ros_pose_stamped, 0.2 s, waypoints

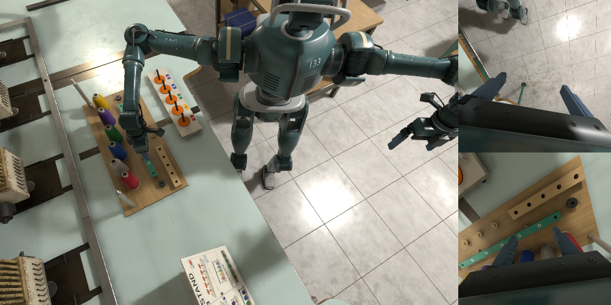R 271 -537 131, 0 0 -100, 97 26 0, 71. L 363 359 385, 0 0 -100, 0 100 0, 110. Base. Camera 755 -216 1068, -46 2 -89, -2 100 3
right_pose: {position: {x: 0.2706, y: -0.5372, z: 0.1314}, orientation: {x: 0.610, y: 0.792, z: -0.001, w: 0.001}}
right_gripper: {position: 0.0711}
left_pose: {position: {x: 0.3626, y: 0.3587, z: 0.3855}, orientation: {x: 0.000, y: -1.000, z: 0.001, w: 0.000}}
left_gripper: {position: 0.1100}
base: {forward: 0.0000, left: 0.0000, turn_left: 0.000}

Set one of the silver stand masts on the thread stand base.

right_pose: {position: {x: 0.2879, y: -0.5419, z: 0.1442}, orientation: {x: 0.635, y: 0.772, z: -0.001, w: 0.001}}
right_gripper: {position: 0.0684}
left_pose: {position: {x: 0.3625, y: 0.3587, z: 0.3855}, orientation: {x: 0.000, y: -1.000, z: 0.001, w: 0.000}}
base: {forward: 0.0001, left: -0.0001, turn_left: 0.000}
